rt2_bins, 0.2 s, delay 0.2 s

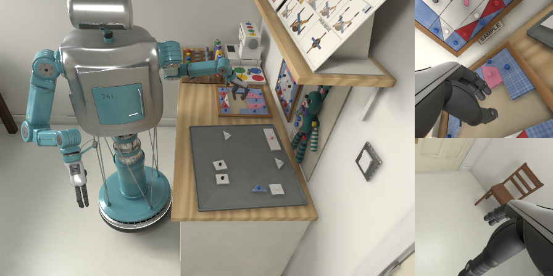R 422 -185 47, 0 0 -100, 100 0 0, 96, tips 15 -12 123, 21 106 124, 4 106 125. L -17 640 74, -1 0 -100, -6 -100 0, 27, tips 15 -26 125, 24 -68 126, 6 -68 126. Base. Camera 1211 4 986, -69 26 -67, 30 95 6

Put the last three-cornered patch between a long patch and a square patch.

0 128 128 128 128 128 128 0 128 128 128 128 128 128 128 128 128 170 118 128 129 129 133 184 128 128 128 128 128 128 128 128 128 128 128 128
